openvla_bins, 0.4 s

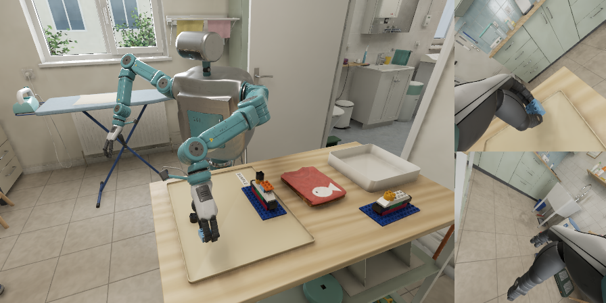R -601 -4 1308, 1 88 47, -40 44 -81, 96, tips 15 -12 123, 21 106 124, 4 106 125. L -59 219 645, 1 88 47, -45 -42 79, 26, tips 15 -25 124, 20 -66 125, 5 -65 125. Base. Camera 604, -1 -88 -47

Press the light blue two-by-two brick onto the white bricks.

128 128 128 128 128 128 255 128 128 128 128 128 128 128 128 128 205 92 135 129 131 130 29 128 128 128 128 128 128 128 128 128 128 128 128
